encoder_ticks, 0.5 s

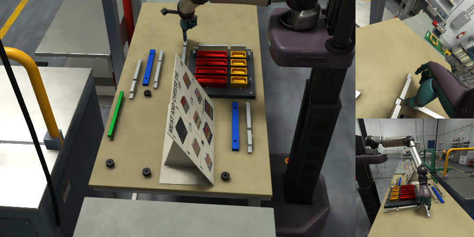R joints 4 90 -50 75 -134 -18 -138, 497 -402 920, -1 0 -100, 0 -100 0, 51, tips 15 2 125, 15 92 125, 6 44 74, -10 40 66, -21 39 59. Torso joints 932. Base. Camera 342 1354 2058, 9 -71 -70, -100 -9 -3
2091,3074,1480,2903,529,1844,480,51,15,2,125,15,92,125,6,44,74,-10,40,66,-21,39,59,932,0,0,2048

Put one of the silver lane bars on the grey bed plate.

2093,3089,1480,2892,533,1849,488,51,15,2,124,15,92,125,6,44,74,-10,40,66,-22,40,59,932,0,0,2048
